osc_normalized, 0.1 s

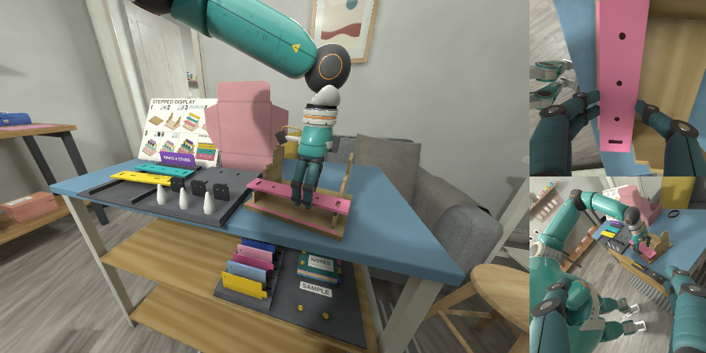R 382 -94 412, -8 83 -55, 88 -20 -43, 126, tips 0 -75 146, 12 74 147, -12 74 147. L 475 243 62, -2 3 -100, 96 27 -1, 44, tips 0 31 145, 12 -30 147, -12 -30 146. Base. Head 46 23. Camera 172 66 251, 64 66 -40, 72 -70 0

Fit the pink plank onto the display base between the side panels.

[0.000, 0.000, 0.000, 0.000, 0.000, 0.000, -1.00, 0.000, 0.000, 0.000, 0.000, 0.000, 0.000, 0.000, 0.000, 0.000, -0.001, 0.001, -0.015, 0.000, 0.000, 0.000, 0.54, 0.000, 0.000, 0.000, 0.000, 0.000, 0.000, 0.000, 0.000, 0.000, 0.000, 0.000, 0.000, 0.000, 0.000]
